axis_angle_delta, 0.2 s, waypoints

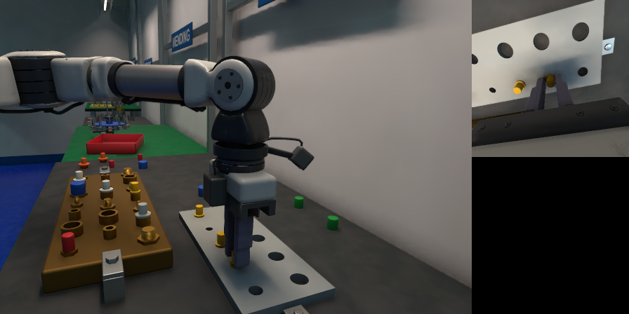R 798 -119 33, 0 -1 -100, -3 -100 1, 19. Base. Camera 623 -459 256, 43 87 -23, 90 -44 3

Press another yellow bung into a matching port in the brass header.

position: 0.0 0.0 -0.1; rotation: -0.57 -0.78 -0.27 0.1; gripper: 0.0
